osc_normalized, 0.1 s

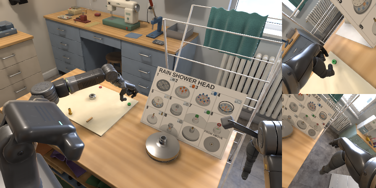R 557 -275 254, 0 0 -100, 97 24 0, 96, tips 15 -12 123, 21 106 124, 4 106 125, -13 107 122, -28 104 102. L 660 383 44, -1 0 -100, -99 14 1, 18, tips 17 -24 107, 17 -69 108, 6 -43 74, -10 -40 66, -21 -39 60. Base. Camera 61 -323 748, 57 58 -58, 73 -68 3

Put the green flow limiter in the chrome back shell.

[0.000, 0.000, 0.000, 0.000, 0.000, 0.000, -1.00, 0.000, 0.000, 0.000, 0.000, 0.000, 0.000, 0.000, 0.000, 0.000, 0.000, 0.000, 0.000, 0.000, 0.000, 0.000, 0.000, 0.002, -0.013, -0.008, 0.006, 0.012, 0.63, 0.000, 0.000, 0.000, 0.000, 0.000, 0.000, 0.000, 0.000, 0.000, 0.000, 0.000, 0.000, 0.000, 0.000, 0.000, 0.000, 0.000, 0.000]
